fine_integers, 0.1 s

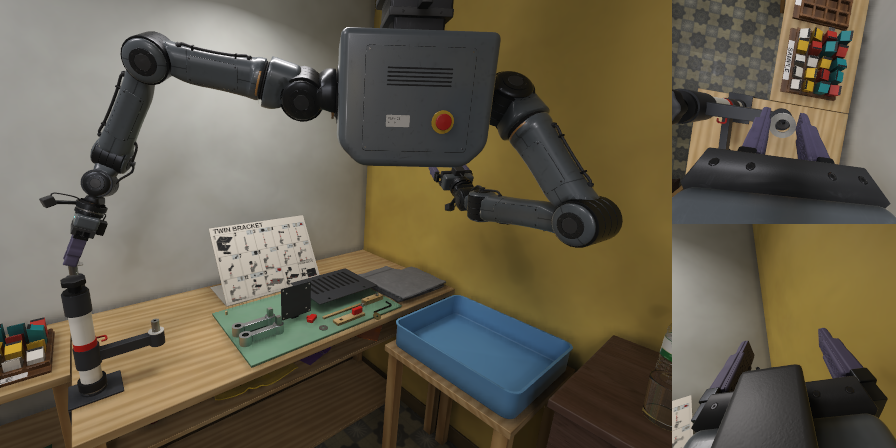R 376 -237 1286, 92 8 39, 6 -100 6, 94. L 13 841 1062, -24 34 -91, 82 57 0, 37. Base. Camera -833 189 1394, 96 -3 -26, -3 -100 2
37609,-23686,128633,-17222,-1280,-26046,9400,1272,84130,106205,-12662,-24322,-2770,3692,0,0,0

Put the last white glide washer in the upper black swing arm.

37633,-23692,128647,-17220,-1275,-26046,9400,1132,84374,106105,-12662,-24312,-2783,3130,10,-3,3
